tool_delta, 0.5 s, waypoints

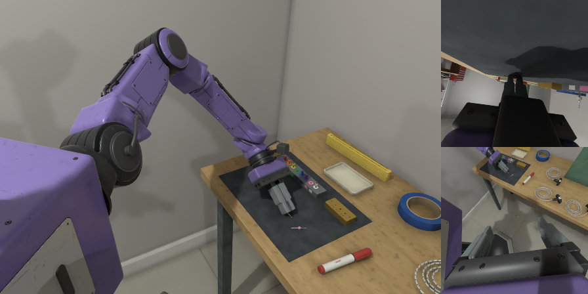R -27 390 159, 33 71 62, 92 -10 -37, 94. L 169 652 655, 43 58 -69, 85 0 53, 7. Base. Camera 1412, 0 58 82, 100 0 0

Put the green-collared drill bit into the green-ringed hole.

R500500500 L488500492500500500493 B500500500
